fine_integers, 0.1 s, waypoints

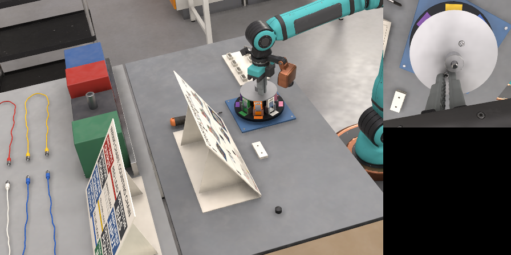R 551 154 972, 0 0 -100, -59 -81 0, 8. Camera 632 1678 2041, 10 -78 -62, -99 -3 -12
55107,15356,97248,-29843,9761,-8,756

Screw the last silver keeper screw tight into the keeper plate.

55094,15399,97233,-29836,9756,-1,0
